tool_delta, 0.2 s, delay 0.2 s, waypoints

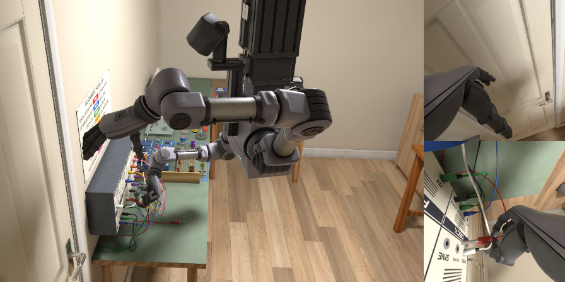R -277 1067 1441, -58 7 -81, 45 86 -24, 0, tips 13 38 108, 21 52 110, 5 45 63, -12 43 55, -28 40 51. L -207 483 849, -17 98 14, 98 16 8, 96, tips 15 12 123, 26 -105 124, 5 -106 125, -16 -106 122, -40 -102 103. Base. Camera 2103, 2 47 88, 100 -4 0

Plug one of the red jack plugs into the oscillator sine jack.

R507496506504506502500t503505497i500495497m500500500r500499501l500500500 L500500500500500499500 B500500501
